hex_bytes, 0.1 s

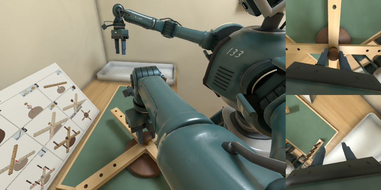R -138 244 800, -3 98 -20, -67 13 73, 54. L 4 358 276, 0 100 0, 89 0 46, 34. Base. Camera 474, -1 57 82, 100 2 0

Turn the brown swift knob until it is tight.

80080080080080080082E800800800800800800C76800800800
